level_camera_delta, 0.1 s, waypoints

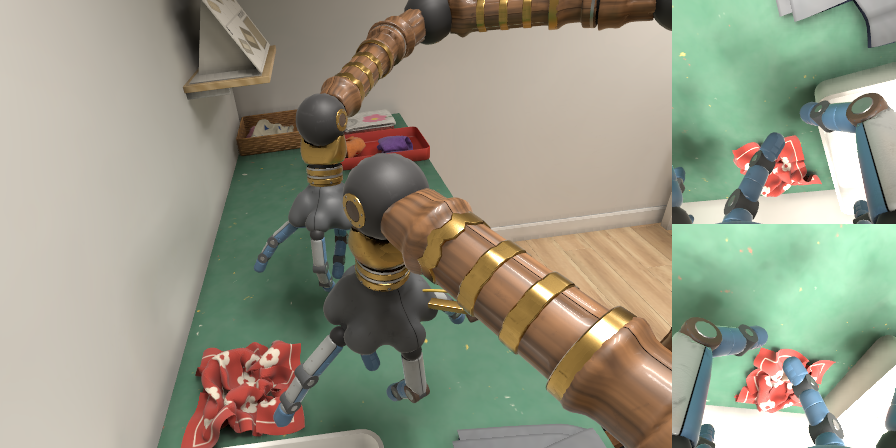R -60 507 632, -5 98 -22, -27 -22 -94, 29, tips 0 -37 179, 141 0 160, 0 12 179, -140 0 160. L 7 485 409, -7 99 12, 51 14 -85, 29, tips 0 37 179, 139 0 161, 0 -12 179, -140 0 160. Base. Camera 644, -5 52 85, 99 10 0

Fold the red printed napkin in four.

R461515476492492503501t500500500i500500500m500500500r501500500 L500501500500499500500t500500500i501500499m500500500r501500500 B500501500
